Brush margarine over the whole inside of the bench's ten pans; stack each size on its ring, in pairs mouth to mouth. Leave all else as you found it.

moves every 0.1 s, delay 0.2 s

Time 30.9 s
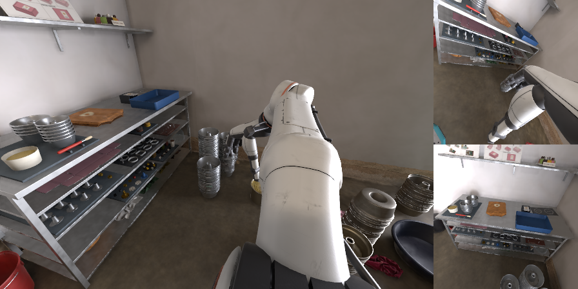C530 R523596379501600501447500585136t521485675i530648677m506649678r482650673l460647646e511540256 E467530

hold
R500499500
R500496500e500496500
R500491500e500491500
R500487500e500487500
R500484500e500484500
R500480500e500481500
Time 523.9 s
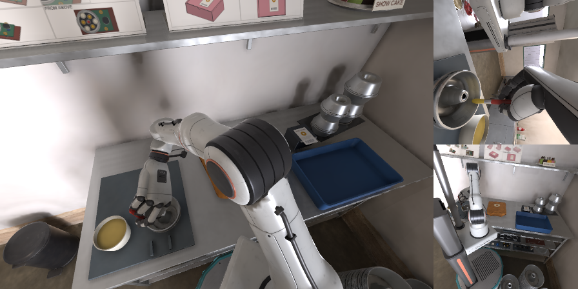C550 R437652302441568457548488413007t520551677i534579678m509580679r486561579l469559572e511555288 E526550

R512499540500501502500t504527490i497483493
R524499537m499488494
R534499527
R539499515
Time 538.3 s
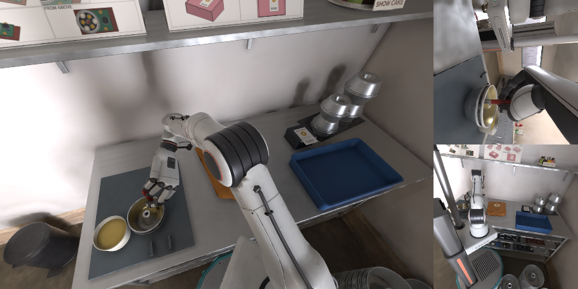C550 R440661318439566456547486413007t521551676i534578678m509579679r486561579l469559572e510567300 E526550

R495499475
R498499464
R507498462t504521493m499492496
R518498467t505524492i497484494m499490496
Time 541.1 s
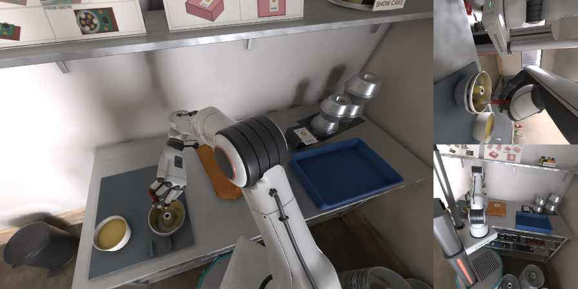C550 R448654315438566456547486413007t520551677i534578678m509579679r486561579l469559572e515560296 E526550

R489512482t505520494i497487495m500493497
R501510479t505523492i497485494m499491496
R513504485t505525491i497484494m499490495
R516495493t506528490i496483493m499488494
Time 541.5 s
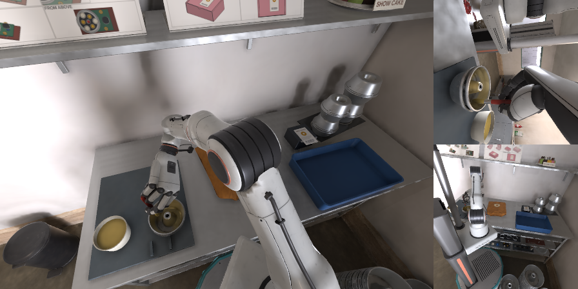C550 R443657310439566456547485413007t521550677i534578678m510580679r486561579l469559572e512560294 E526550

R512485500
R507485497
R505495486t505521493i496486494m499492496
R509506482t505520493
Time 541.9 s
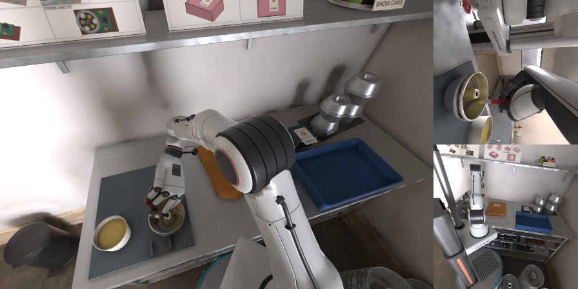C550 R448654307438565456547486413007t521551677i534578678m510580679r486561579l469559572e515556291 E526550

R518511488
R521510500t505522492i497485494m499491495
R516505511t505525491i497484494m499490495
R507496514t505527490i497482493m499488494
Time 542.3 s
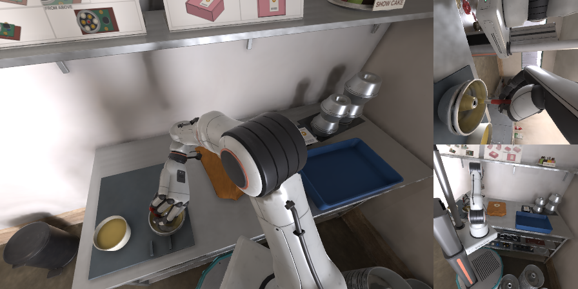C550 R453657302438565456547486413007t521551676i533579678m509580679r486561579l469559572e517553289 E526550

R500486510t505524491i497483493m499490495
R500479501t505526491m499489495
R504476494t505527490i495482492m499489494
R507482492t505524491i496484493m500490495
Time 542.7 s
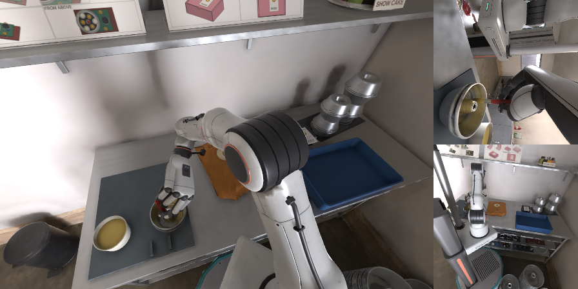C550 R455654307438565456547486413007t521551676i534579678m509579679r486561579l469559572e519554291 E526550

R504491495t505526491i496483493m499489495
Rt505527490i496482493
Rt505521493i496485494m499492496l500501500
Rt505519494i497486495
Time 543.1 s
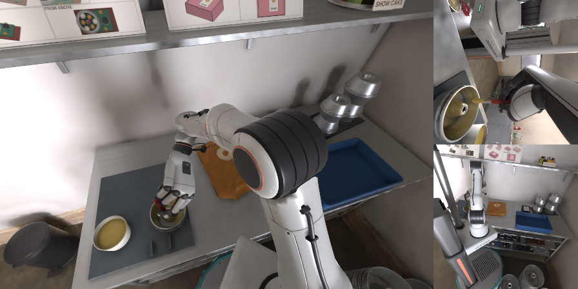C550 R457648305438566456547486413007t521551676i534579678m509579679r486561579l469559572e521549286 E526550

R502502497
R504506492
R508506486
R514502483500501500500
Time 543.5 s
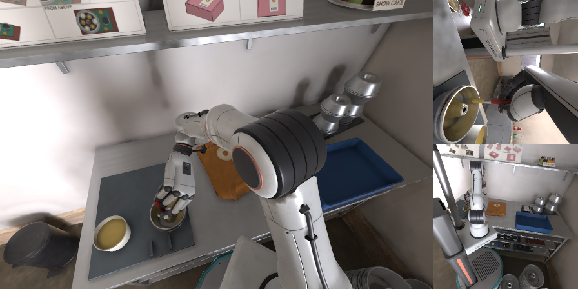C550 R457649304439566456547486413007t521551676i534579678m509579679r486561579l468560572e521550287 E526550

R512511488t504522493i496485494m500491496
R504530500t505525491i496483493m500490495
R498534506t505528490i496483493m499489494
R499519504
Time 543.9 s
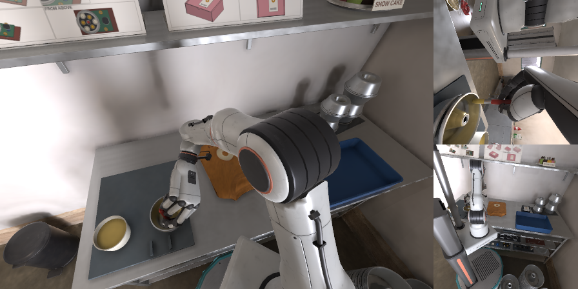C550 R461654299438565457546486412007t520550676i533578678m509579679r486561579l468560572e523547285 E526550

R503491505t506528490
R507467513
R512464514t506525491i497484493m500490495
R519481505t506527490i497483493m500488494
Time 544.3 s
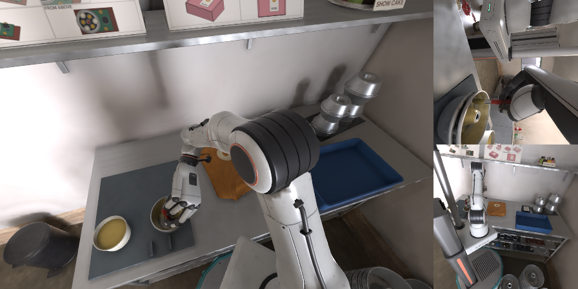C550 R461657302438565456546485413007t520551676i533579678m509580679r486561579l468560572e521552289 E526550

R516507498
R503531500m499489494
R494534503t505525491i497484494m499490495
R496518502t505521493i497486495m499492496
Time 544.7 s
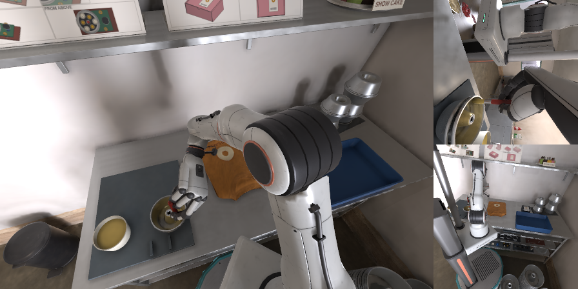C550 R467654305438565457546486412007t520551676i533578678m510579679r486561579l468560572e525548287 E526550

R500491505t505523492i497484494m499490495
R499468514t505526491i496483493m499489495
R503464518t505524492i496484494m499490495
R514480513t505526491i496483493m499489495
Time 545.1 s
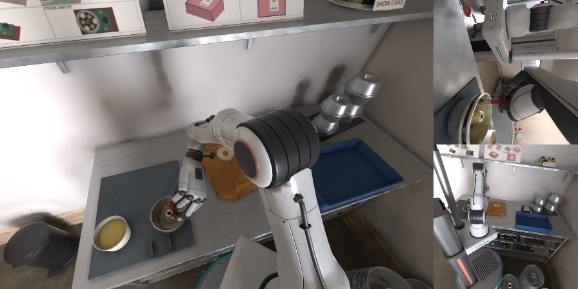C550 R465659306438565456547485413007t520551676i534578678m509580679r486561579l468560572e522553291 E526550

R514507506t506527490m499488494
R501531502
R493534499
R496518499
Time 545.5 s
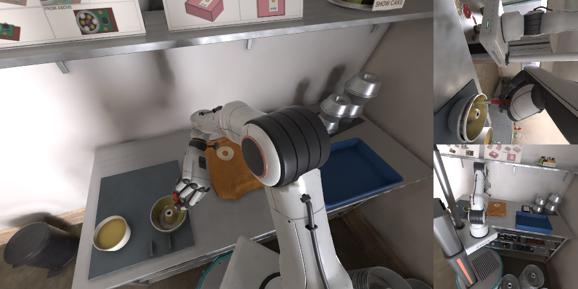C550 R468654312438565456546486413007t520551676i534578678m509579679r486561579l468560572e525551291 E526550

R497491503
R491467510
R493465516t505521493i496486494m500492496
R504482518t505522493i496485494m500491496
